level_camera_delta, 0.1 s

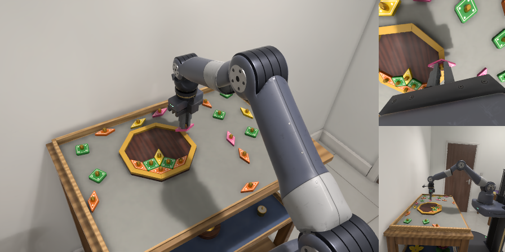R 17 758 844, 0 100 1, 75 -1 67, 12. Base. Camera 831, 3 67 74, 100 -4 0

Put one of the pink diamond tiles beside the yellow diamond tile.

R462499464499484501496 B500500500
